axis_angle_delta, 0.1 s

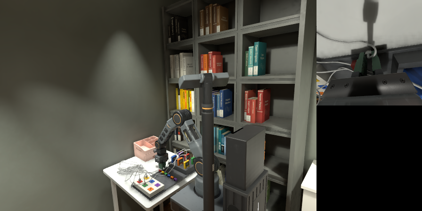R 477 -22 39, 0 0 -100, -1 -100 0, 16. Base. Camera -495 832 762, 74 -65 -18, -67 -74 -6

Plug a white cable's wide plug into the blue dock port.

position: -0.2 0.0 -0.1; rotation: -0.09 0.99 0.08 0.1; gripper: 1.3
base: 0.0 0.0 0.0
